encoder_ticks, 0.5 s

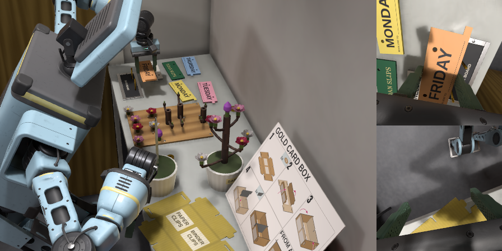R joints 93 74 -57 144 100 -103 70, 290 -296 79, -20 0 -98, 0 100 0, 110. L joints 60 114 -40 122 103 -70 117, 333 510 89, 1 0 -100, -98 -18 -1, 57. Torso joints 326. Base. Camera 390 -1347 1183, 5 80 -60, 100 -6 0
3105,2890,1403,3683,3186,873,2840,110,2736,3346,1589,3440,3221,1250,3374,57,326,0,0,2048

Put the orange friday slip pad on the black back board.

3105,2889,1402,3683,3186,873,2841,110,2807,3476,1418,3512,3244,1358,3289,52,326,0,0,2048
